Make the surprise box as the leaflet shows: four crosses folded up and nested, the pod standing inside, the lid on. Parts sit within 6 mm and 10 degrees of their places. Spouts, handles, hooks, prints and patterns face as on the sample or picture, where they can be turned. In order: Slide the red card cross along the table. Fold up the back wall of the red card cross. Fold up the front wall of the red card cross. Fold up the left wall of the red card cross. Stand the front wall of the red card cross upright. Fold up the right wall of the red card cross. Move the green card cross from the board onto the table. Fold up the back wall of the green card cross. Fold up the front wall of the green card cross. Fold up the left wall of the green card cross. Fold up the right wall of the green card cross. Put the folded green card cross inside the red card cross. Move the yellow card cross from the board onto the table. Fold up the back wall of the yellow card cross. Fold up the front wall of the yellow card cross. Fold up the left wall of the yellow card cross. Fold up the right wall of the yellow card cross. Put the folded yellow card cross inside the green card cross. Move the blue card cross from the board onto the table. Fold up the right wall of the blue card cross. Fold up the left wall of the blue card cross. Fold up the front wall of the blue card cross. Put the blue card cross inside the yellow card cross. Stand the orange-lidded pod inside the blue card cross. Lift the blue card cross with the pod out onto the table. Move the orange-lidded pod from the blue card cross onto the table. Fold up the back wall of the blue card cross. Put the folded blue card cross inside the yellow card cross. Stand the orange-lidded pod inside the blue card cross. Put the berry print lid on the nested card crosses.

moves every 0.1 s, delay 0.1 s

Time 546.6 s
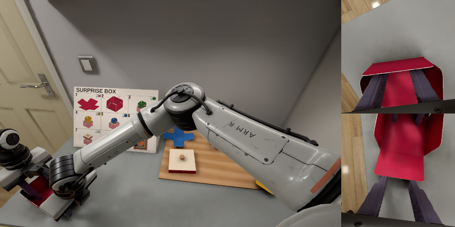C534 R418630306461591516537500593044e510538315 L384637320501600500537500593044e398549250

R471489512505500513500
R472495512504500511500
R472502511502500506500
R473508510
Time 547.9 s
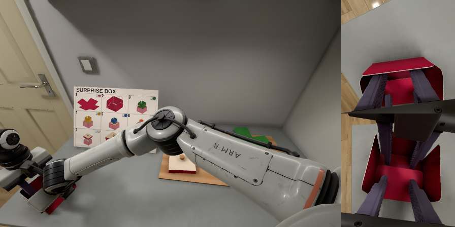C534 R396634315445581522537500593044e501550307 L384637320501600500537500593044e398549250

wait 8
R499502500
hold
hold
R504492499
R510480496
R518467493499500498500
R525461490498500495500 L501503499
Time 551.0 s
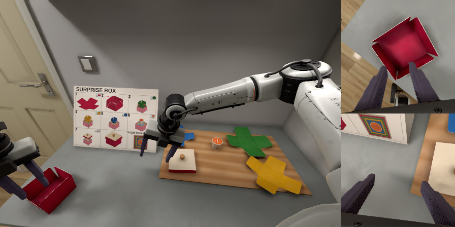C534 R492616346472596510595529485094e581530325 L394613309500600500572500570044e386532235

R559501526491527497500
R559501525492527496500
R559501525492527496500
R558501526493527496500e522501487
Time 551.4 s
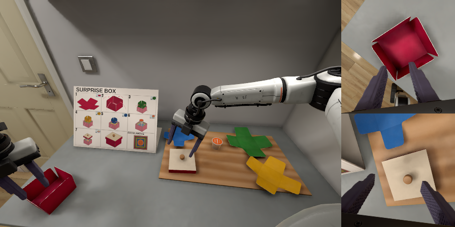C534 R518617357480598507580520444094e596533318 L394613309500600500572500570044e386532235

R558501526494527496500
R559500525494527496500
R559501525494527495500
R558503525495527495500
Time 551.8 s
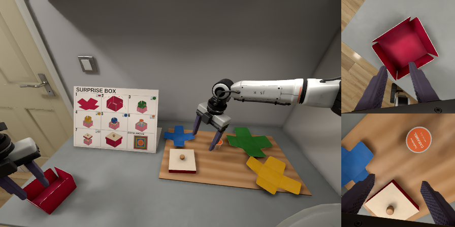C534 R544617368488599504551509414094e604534313 L394613309500600500572500570044e386532235

R558507525496527495500
R558510525497527495500e500499500
R552510523497525495500e496499503
R543508520498521495500
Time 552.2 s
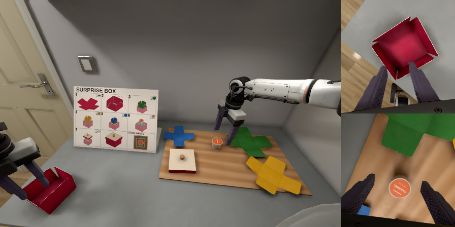C534 R569621379496600501512501401094e604535313 L394613309500600500572500570044e386532235

R530507513499514496500
R518504508500508498500
R508502504501504499500
hold
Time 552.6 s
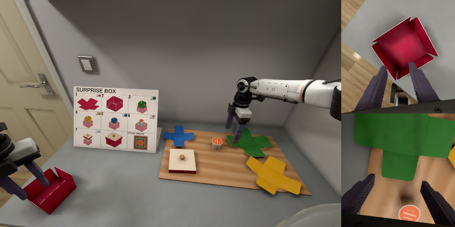C534 R579623383499600500497499400094e603536314 L394614309500600500572500570044e386532235

R500500500500500499500
hold
hold
hold
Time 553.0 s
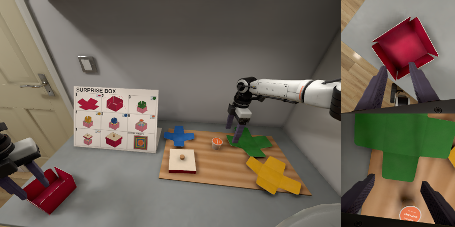C534 R579623383500600500497500400094e603536314 L394614309500600500572500570044e386532235

hold
hold
R500499500
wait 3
R500505500
R501512500
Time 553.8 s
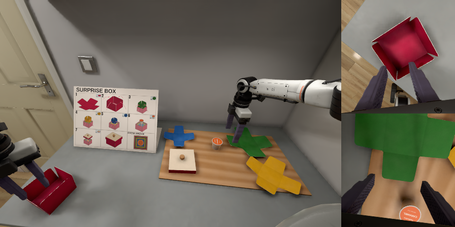C534 R579623383500600500497500400094e603536314 L394614309500600500572500570044e386532235

R502518500
R502521500
R501519500
R500515500
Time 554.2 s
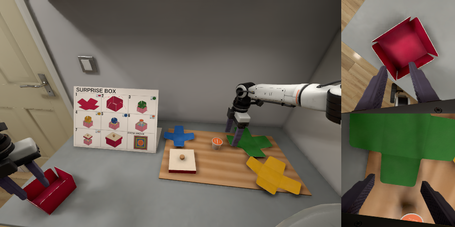C534 R579631383500600500497500400094e601539315 L394614309500600500572500570044e386532235

R500511500
R500507500
hold
hold
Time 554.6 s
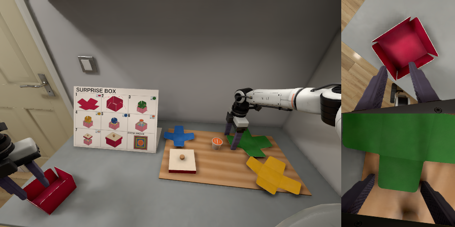C534 R580635383500600500497500400094e600540316 L394614309500600500572500570044e386532235

R500500500500500500497
hold
hold
R500500500500500500497
hold
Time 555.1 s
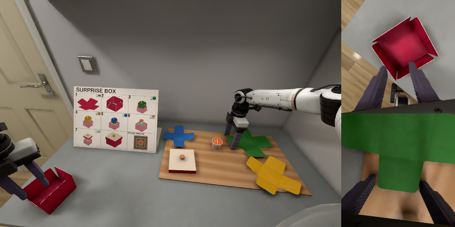C534 R580635383500600500497500400088e600540316 L394614309500600500572500570044e386532235

R500500500500500500497
hold
R500500500500500500497
hold
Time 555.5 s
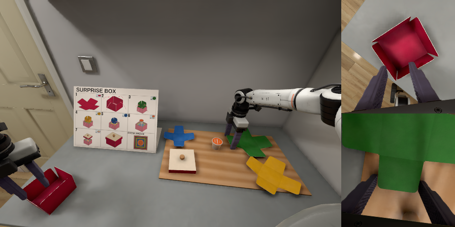C534 R580635383500600500497500400082e600540316 L394614309500600500572500570044e386532235

R500500500500500500497
hold
R500500500500500500497
hold
hold
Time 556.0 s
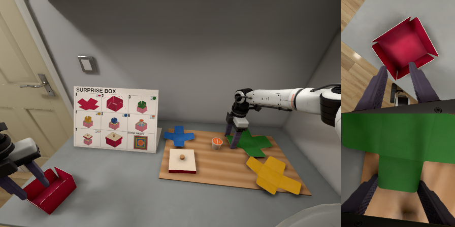C534 R580635383500600500497500400078e600540316 L394614309500600500572500570044e386532235

R500500500500500500496
R500500500500500500509
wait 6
R500492500 L507501495500504500482
R500482500 L517503489500510500500
R500468500 L530505480500519500500
R500457500 L542507472500526500500
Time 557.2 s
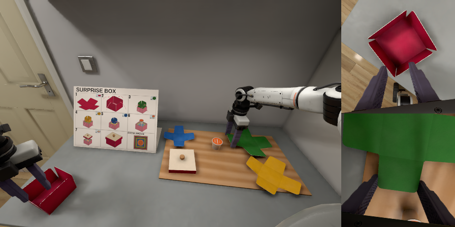C534 R579630383500600500497500400079e602538314 L399615306500600500579500562044e384532232

R500450499e507484494 L548508468500530500500e495496489
R498449498500499500500 L550508466499531500500e498496495
R486459486499492501500 L551509465499531499500e499499498
R473471473499484501500 L551509466499531499500e500501501
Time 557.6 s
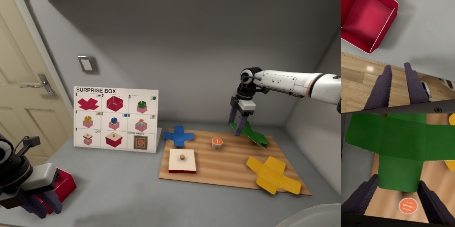C534 R578608382499600501499501400079e606532311 L420618291499600500598501520026e383531229

R463484464500478502500 L546508470500529499500e504501507
R458495458499475503500 L539507474500524499500
R459500456498473503500 L528504482499517500500
R460501456497473503500 L517503489499510500500
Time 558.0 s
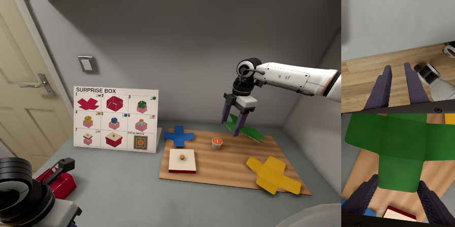C534 R564602368497600500528501404079e610533307 L437621280500600501598501483026e384531231

R462501457497473504500 L507502495500504499500
R464500458497473503500 L502501498500501499500
R466500461497473503500
R467500462496473503500e492492507
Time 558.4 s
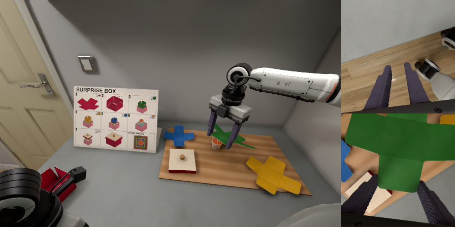C534 R547602349494600496565500424079e611533306 L442622277500600501596500473026e385531233

R469500464496473502500
R471499466497474502500
R472500468497474502500
R473500471497473502500
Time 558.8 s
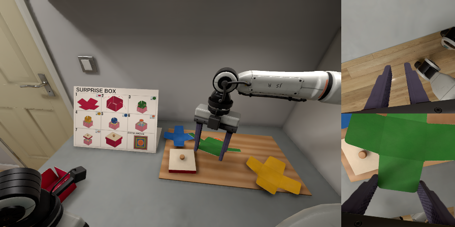C534 R532602331495599488592500461079e604529312 L442622277500600500596500473026e385531233

R473500473496473501500
R474499475496474500500e471489517
R474499477497474500500e468488516
R474500479497474500500e467490515
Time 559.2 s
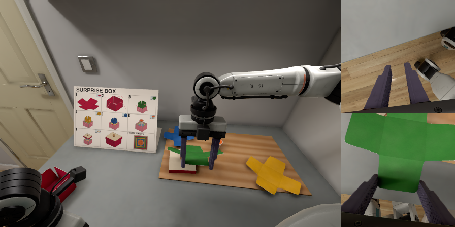C534 R520601319501598482600500502079e591525320 L442622277500600500596500473026e385532233

R473500482497474500500
R473499485497474500500
R472499486497473499500
R471499488497473499500
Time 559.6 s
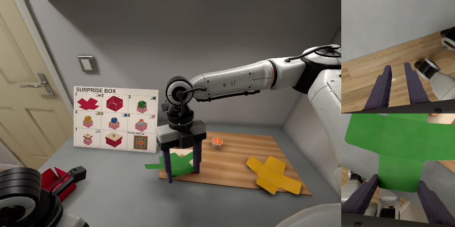C534 R510601312508597479593500537079e578523325 L442622277500600500596500473026e385531233

R469500490497474499500
R469500492498474499500e451498503
R467499494498474498500e449497499
R465499495499474498500
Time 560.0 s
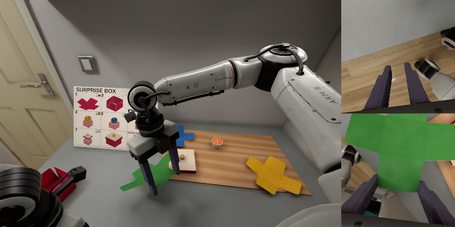C534 R494601307521596481566500575079e551522328 L442622277500600500596500473026e385532233

R463501496499474498500
R464504497499475498500
R472520498498481496500
R483537500498489495500
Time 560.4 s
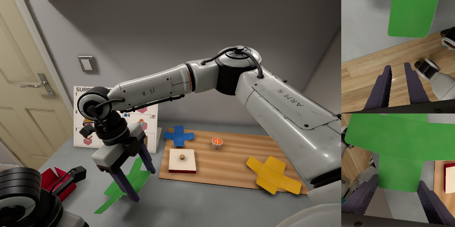C534 R479602305531594489533500594079e528526324 L442622277500600500596500473026e385531233

R492546501499496495500
R497546501499499495500e480525493
R499540500499500495500
R499532500499500496500
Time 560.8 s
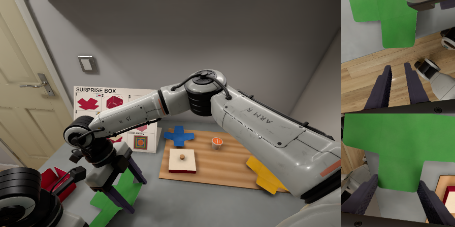C534 R475622306541591488527501596079e518538320 L442622277500600500596500473026e385531233

R500522501500500498500
R500513501500500499516
R500506500
hold
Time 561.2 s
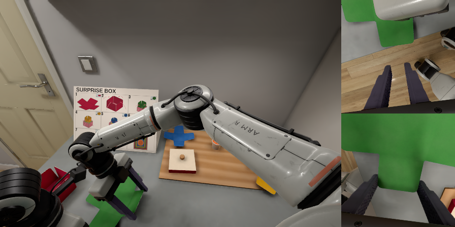C534 R475630306544589488527500596079e515543319 L442622277500600500596500473026e385531233

hold
hold
hold
hold
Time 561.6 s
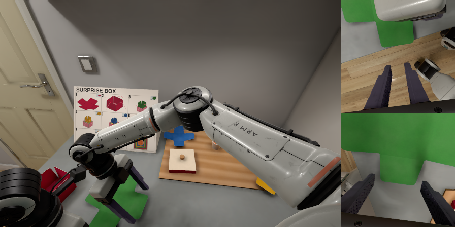C534 R475631306544589488527500596095e515543319 L442622277500600500596500473026e385531233

hold
R499490502501503501460 L502501504499500500504
R497482507503508502460 L503503509
R494487518506521504460 L505504515499500500500
R490496530508534506500 L506505519498500501500
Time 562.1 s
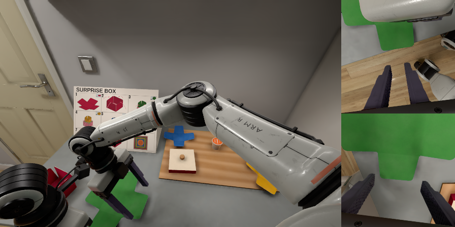C534 R474626310538591486542496591095e519540321 L443623280500600499596500473030e387533237

R488501535507541507500 L507506520
R487502535506542507460 L507506520498500500500
R487502534504542505476 L506506520498500500500
R487502535502542504500e511502505 L506506520499500501500
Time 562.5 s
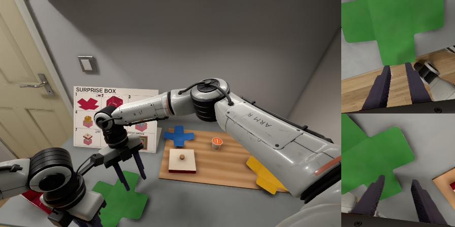C534 R469626323520595477584496554055e525540324 L446625288499600496596500474030e392534243

R487502535499542504500 L506506520499500501500
R488503534497541503500 L506506520
R489511528496536502500 L506507520499500500500
R489519519496528501500 L506508518498500500500
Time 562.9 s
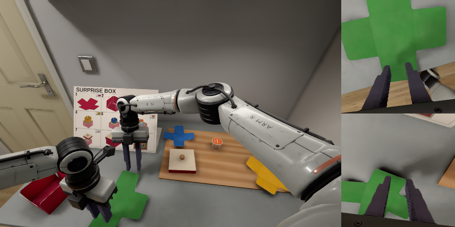C534 R463628340496595468599500487030e529545325 L449629298498600493596500473030e400538252

R493520508498515500500 L504512513e514505512
R497516499 L502516507500500501500e509506508
R498509492500500501500 L501513503
R498503489 L500509501
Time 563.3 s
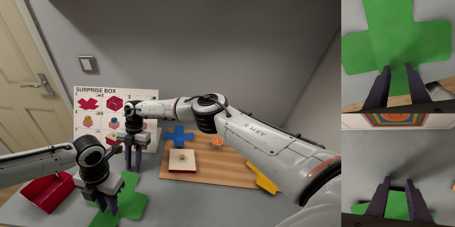C534 R461635340491594466596500474030e528550324 L450634302497600491596500473030e404541255

R498500493 L500508501
R499498497 L500508500
R499491496497500501500 L500505500
R498484491492500502500
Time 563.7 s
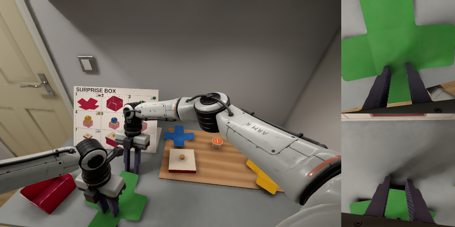C534 R460633338490593465596501474030e529549325 L450636302497600492596501473030e405543256

R495484482488500503500
R492486474486500503500
R492490472486500503500
R493493473489500503500
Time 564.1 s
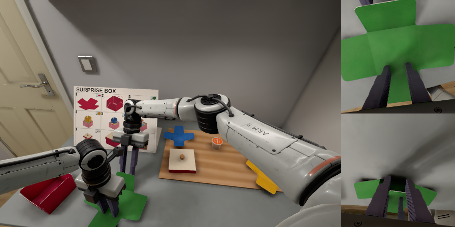C534 R457627328486584448596500473030e528551324 L450636302497600492596500473030e405543256

R493500474494500502500
R493505475
R494511478
R495515483
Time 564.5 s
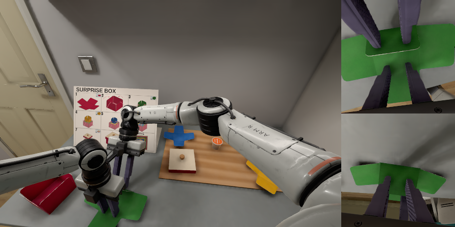C534 R454629317484581444596500473030e531553325 L450636303497600492596500473030e405543256

R497515489
R498513494e496504498
R499508498
R500503500
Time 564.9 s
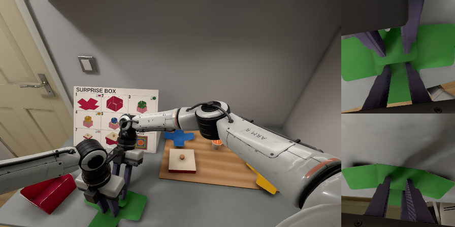C534 R453634313484581444596500473030e530556324 L450637303497600492596500473030e405543256

hold
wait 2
R501491506
R503480512
R505469521502500499500
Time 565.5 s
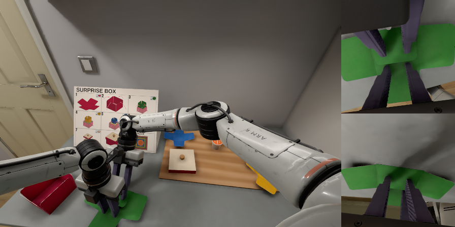C534 R454632315484581444596500473030e530553325 L451637303497600492596500473030e405543256

R507466526505499499500 L500503499
R505476519508493503500 L500497499
R502490508510485506500 L500490499
R501496504513476510500 L499480497501500499500
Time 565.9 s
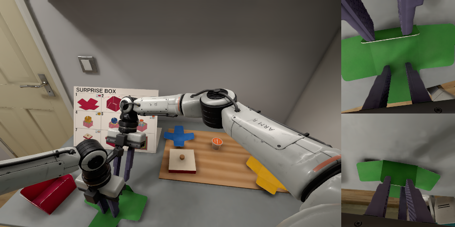C534 R456620323485585449597503478030e532547326 L451636302497600492596500473030e405543255

R501496504516469512500 L498475493503500499500
R501495504517465511500e502484501 L494483484509500498500
R500496502517464510500e501483500 L492494475513500497500
R499498499517463508500 L492499471515500496500e466493461
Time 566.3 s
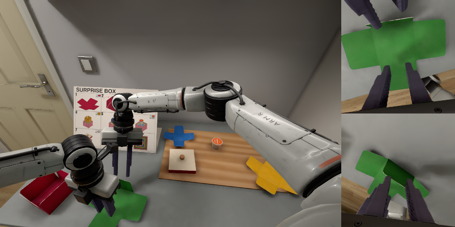C534 R457618325490593464595519524030e533541327 L449628298499600499596501473030e398537249

R500499498516463506500 L493500471515500495500
R499500496515463503500 L493501471515500495500
R498503494515463501500 L493504472514500496500
R498510494513465500500 L496512482510500497500
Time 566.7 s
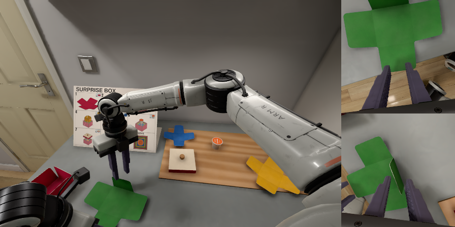C534 R456617324497599487558512581030e531534326 L445627284507596526596500474030e380537226

R499520496510471499500 L500520494506500498500
R501532501506484499500 L501519501
R501537504502495500500 L500513503
R501530505 L502506507
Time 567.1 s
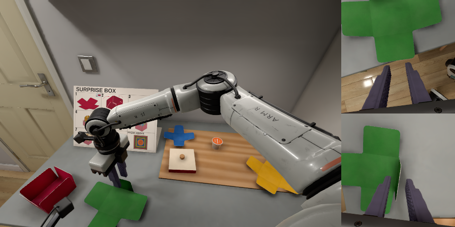C534 R456628323500600500526500597030e528539325 L445634282509594533596500474030e379543223

R501519504 L503502509
R501512502 L502500507
R501509501 L501498504
L501491505503500499500e499494498
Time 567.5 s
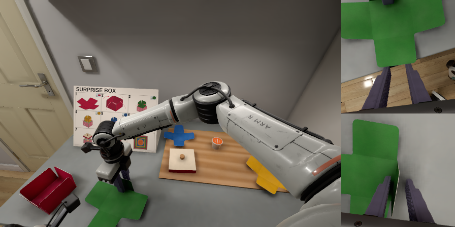C534 R456636324500600500526500597030e527543324 L446635284509594533596500474030e380543225

L502484510506500499500
R500502500 L504483519509500498500
L507485526511500497500
L507489528510500497500
